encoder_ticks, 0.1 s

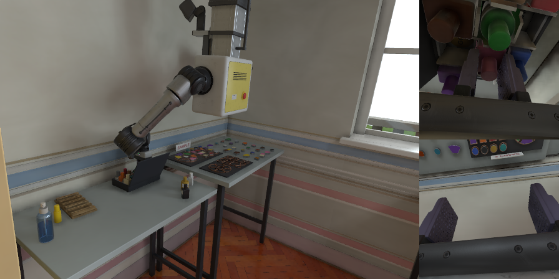R joints 121 74 -84 140 -57 105 -109, 281 -300 1420, 0 0 -100, 0 100 0, 94. L joints 27 40 -66 105 41 -81 -34, 373 188 907, 0 -1 -100, 100 -4 0, 27. Torso joints 561. Base. Camera -643 1210 1476, 48 -84 -26, -85 -52 7
3420,2885,1090,3637,1402,3244,809,94,2354,2498,1296,3241,2513,1123,1663,27,561,0,0,2048

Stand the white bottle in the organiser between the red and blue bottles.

3419,2885,1090,3637,1402,3244,810,94,2358,2502,1298,3254,2517,1114,1667,32,562,0,0,2048
